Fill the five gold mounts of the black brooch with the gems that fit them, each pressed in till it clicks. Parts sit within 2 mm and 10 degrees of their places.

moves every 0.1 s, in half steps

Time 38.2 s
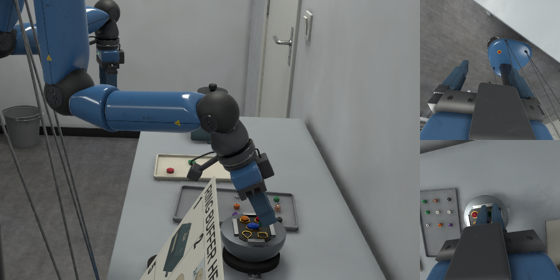C522 R536633482546589502504500400013e438585517 L434629653500600500534500406094e375580600

R503508485
R501506496
hold
hold
R500500500
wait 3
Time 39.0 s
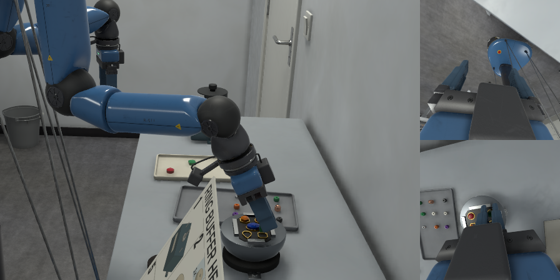C522 R537634481545589501503500400013e439585517 L434629653500600500534500406094e375580600

R500506500
R499514502
R499514502
R500512500
R500514500
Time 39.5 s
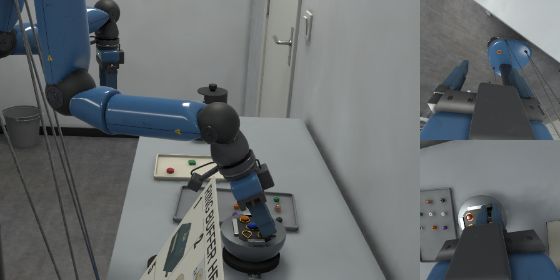C522 R537637481546589501503500400013e439585517 L434629653500600500534500406094e375580600

R500520500
R498526499
R498530499
R500532500
R500530500
